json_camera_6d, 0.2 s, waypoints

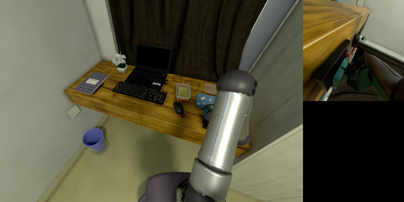R 381 65 801, 33 -46 83, -94 -25 23, 36, tips 16 22 124, 22 73 126, 4 72 125, -12 64 121, -28 68 110. Base. Camera 695, 0 -68 -74
{"arm": {"position": [0.381, 0.065, 0.801], "rotation": [-0.098, 0.854, 0.511, -0.941, -0.248, 0.232], "gripper": 0.036, "thumb": [0.016, 0.022, 0.124], "index": [0.022, 0.073, 0.126], "middle": [0.004, 0.072, 0.125], "ring": [-0.012, 0.064, 0.121], "little": [-0.028, 0.068, 0.110]}, "base": [0.000, 0.000, 0.000]}

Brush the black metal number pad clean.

{"arm": {"position": [0.380, 0.054, 0.782], "rotation": [-0.096, 0.852, 0.515, -0.940, -0.247, 0.234], "gripper": 0.021, "thumb": [0.020, 0.059, 0.110], "index": [0.020, 0.050, 0.118], "middle": [0.004, 0.059, 0.120], "ring": [-0.012, 0.065, 0.122], "little": [-0.028, 0.068, 0.110]}, "base": [0.000, 0.000, 0.000]}
